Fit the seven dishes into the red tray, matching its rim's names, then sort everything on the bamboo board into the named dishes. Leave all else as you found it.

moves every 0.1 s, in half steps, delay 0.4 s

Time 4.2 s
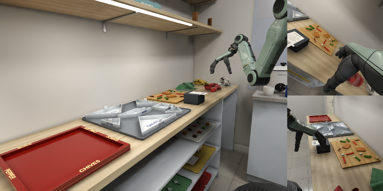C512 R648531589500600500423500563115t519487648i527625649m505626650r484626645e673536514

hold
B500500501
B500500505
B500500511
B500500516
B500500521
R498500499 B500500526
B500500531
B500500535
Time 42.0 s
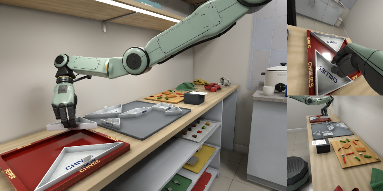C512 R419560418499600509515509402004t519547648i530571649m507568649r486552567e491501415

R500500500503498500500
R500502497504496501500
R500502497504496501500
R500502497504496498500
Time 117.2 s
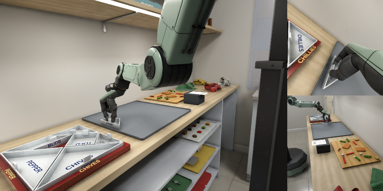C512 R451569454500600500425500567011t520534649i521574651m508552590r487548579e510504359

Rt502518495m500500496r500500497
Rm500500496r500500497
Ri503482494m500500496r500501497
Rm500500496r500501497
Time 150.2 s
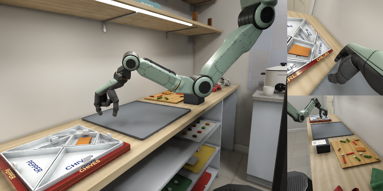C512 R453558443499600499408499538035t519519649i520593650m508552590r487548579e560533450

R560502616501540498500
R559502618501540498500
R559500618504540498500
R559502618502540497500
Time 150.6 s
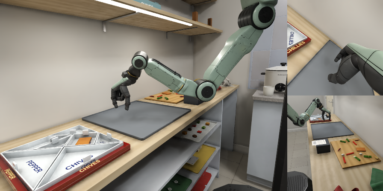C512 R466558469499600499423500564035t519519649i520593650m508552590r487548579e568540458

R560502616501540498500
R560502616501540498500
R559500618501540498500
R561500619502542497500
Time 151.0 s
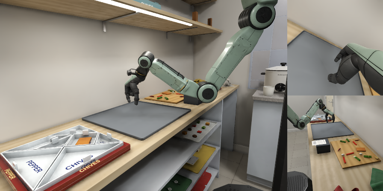C512 R479558494499600500446500584035t519519649i520593650m508552590r487548579e573544466

R560500616502540497500
R558500615503540500500
R560500616503540500500
R560500616501540498500
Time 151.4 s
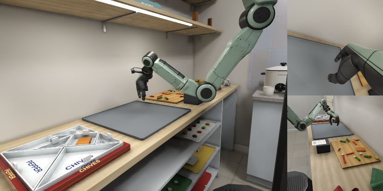C512 R491558517499600499470501595035t519519649i520593650m508552590r487548579e576545474

R560502616501540498500
R557500616501540498500
R558500615503538500500
R560498616504538498500
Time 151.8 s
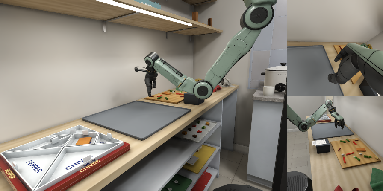C512 R504558542499600500500500600035t519519649i520593650m508552590r487548579e577544484

R560500616501540498500
R558500615501540498500
R558500615503538500500
R558502612503538500500
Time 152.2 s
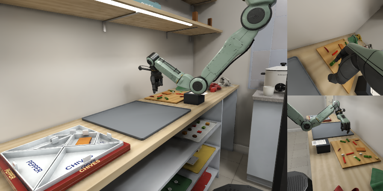C512 R519558571500600500533500594035t519519649i520593650m508552590r487548579e577540496

R554506607503538500500
R547512592503532500500
R538516574503524500500
R531520561503520500500
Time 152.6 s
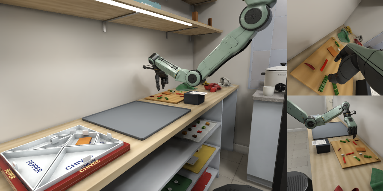C512 R532558596500600500560500580035t519519649i520593650m508552590r487548579e575531512

R527522556503518500500
R522530545502514501500
R514538529502510501500
R507528515
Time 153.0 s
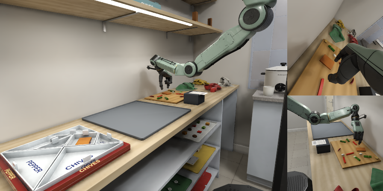C512 R542561615501600500577499564035t519519649i520593650m508552590r487548579e575519526

R500510503
hold
R498500499500500500500
hold
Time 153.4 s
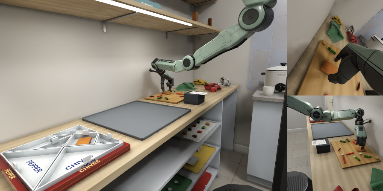C512 R546568624501600500583499556035t519519649i520593650m508552590r487548580e575508534

hold
R498512499t500499500i499501500
R498522499
R498526499i500501500
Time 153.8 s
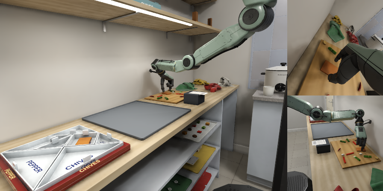C512 R546568624501600500583499556035t519519649i520593650m508552590r487548579e574508534

R499522502
R500512500
Rt501500500
hold
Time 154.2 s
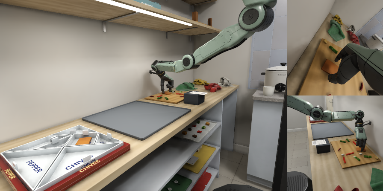C512 R546571624501600500583499556036t519518649i519594650m508552590r487548579e574507535

R500504500
Rt501502500i500498500
Rt501505500i500495500
hold
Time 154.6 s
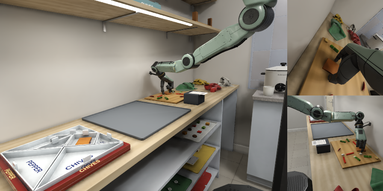C512 R546574624501600500583499556036t519518648i520594650m508552590r487548580e574506535

Ri500495500
R500504500t500504500i500495500
Ri500495500
Rt500504500i500494500
Rt501505500i500499500
Rt500501500i500497500
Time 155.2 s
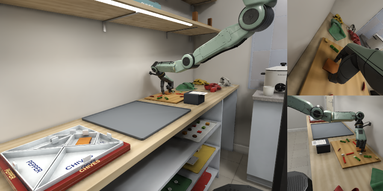C512 R546574624501600500583499556032t519520649i520591650m508552590r487548580e574506535

Rt501505499i501493499m500500498r500500498
Rm500499496r500500496
R500502500t501506499i501492498
Ri501493499m500500496r500500496
Rm500500496r500500497
R500500500
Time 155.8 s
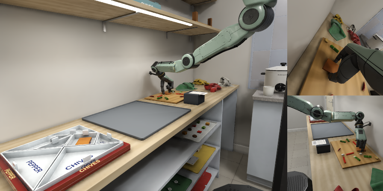C512 R546573624501600501583499556029t519522649i520588650m508552588r487548578e574506535

R500498500m500500497r500501498
hold
R500494500i500496499m500501498r500501498
R501490498
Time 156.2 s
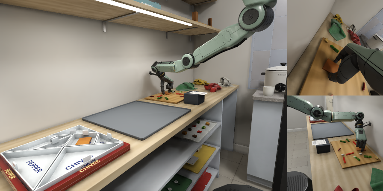C512 R546574624501600500583499556027t519523648i520586650m508552583r487548574e574506535

R501484498
R500480500
R500478500
R500480500
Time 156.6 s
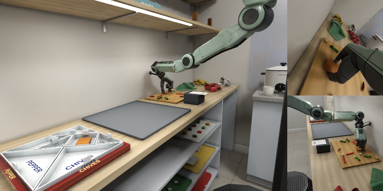C512 R546573624501600500583499556026t519523648i520585650m508553580r487549572e574506535

R500488500
hold
hold
hold
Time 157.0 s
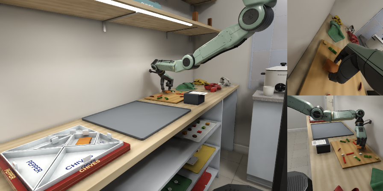C512 R546568624501600500583499556026t519524648i520584650m508553580r487549571e574507535

R495478489500496500500
R487460476500492500500
R478464458500486500500
R472474443500480500500
R469480436500478500500
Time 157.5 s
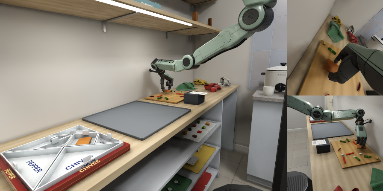C512 R546567624501600500583499556026t520524648i520584650m508553580r487549571e574507535

R464486426498476499500
R454492409498470499500
R448496397498464499500t500505500m500500499r500501500
R444498389498462499500
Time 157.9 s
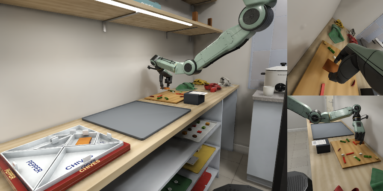C512 R541560616500600501576499565026t520524648i520584649m508553580r487549571e575517527

R442500388498462499500
R442502388498462499500i501495499
R442502388498460499500
R442502388497460500500
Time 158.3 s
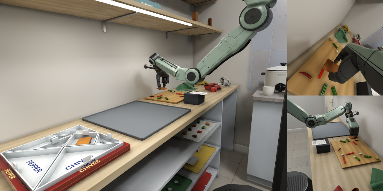C512 R531557596500600501559499580025t520524648i520584649m508553580r487550571e575530513

R442502388497462500500
R442500388499462502500
R440502387499460502500
R442502388498460499500
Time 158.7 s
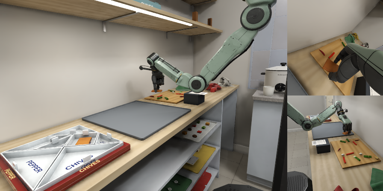C512 R519557572501600501533498594025t519525649i520584649m508553579r487550571e576539498

R442500388498460499500
R440500387497460500500
R440502387497462500500
R442500388497462500500
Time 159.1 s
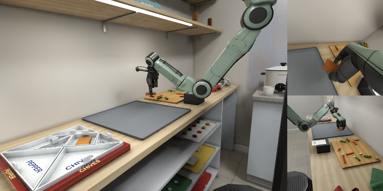C512 R506558547500600502504498600025t519525649i520584649m508553579r487550571e577544485

R442500388497460500500
R442500388499460502500
R442500388499462502500
R442500388497462500500
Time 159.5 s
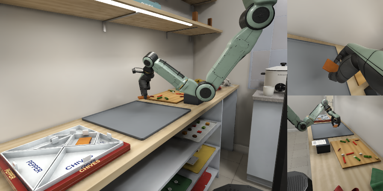C512 R493558522501600501474499597025t519525649i520584649m508553579r487550571e576545476

R442500388497460500500
R441500390499460502500
R441500390499460502500
R440500387497460500500
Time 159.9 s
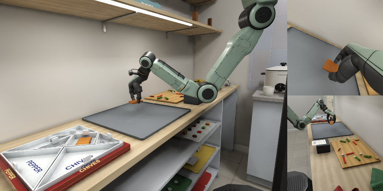C512 R481558497500600501447499585025t519525649i520584649m508553579r487550571e574545467

R440498387497462500500
R442500388499462502500
R442500388499460502500
R442500388496460502500t500506499i500496500
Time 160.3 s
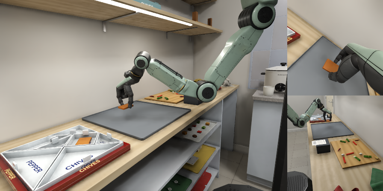C512 R468558472501600501424500565025t519525649i520584649m508553579r487550571e569541460

R441498390496462502500
R441498390499462502500
R443498391499462502500
R447500399498464503500
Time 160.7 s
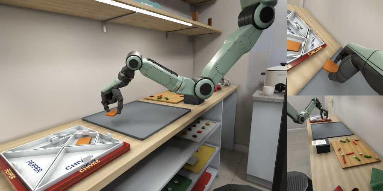C512 R455558447501600501408501539025t519525649i520584649m508553579r487550571e562535452

R451502409498468503500
R460512428496474502500
R472526446496482502500
R484542474498490503500
